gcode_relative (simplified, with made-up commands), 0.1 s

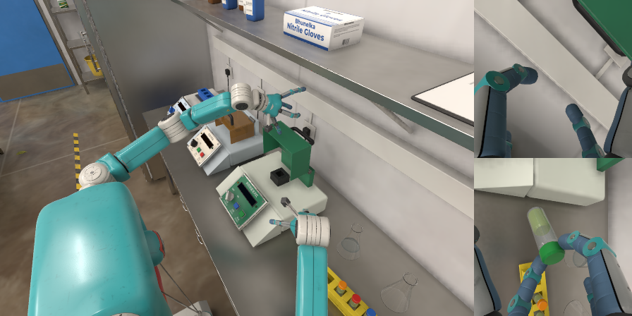R 565 -154 250, 37 50 -78, 80 -61 -1, 126, tips 0 -95 109, 17 0 124, 0 62 123, -16 0 124. L 739 156 438, 88 -16 -45, -45 5 -89, 126, tips 0 94 111, 30 0 124, 0 -83 118, -29 0 123. Camera 203 -507 940, 31 69 -65, 89 -46 -6

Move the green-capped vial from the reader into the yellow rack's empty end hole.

T1 G91 G1 X0.3 Y-6.3 Z-6.5 A-4.0 B-0.4 C0.3 S126.1
T2 G91 G1 X0.1 Y0.6 Z-0.2 A0.1 B-0.2 C0.1 S126.1
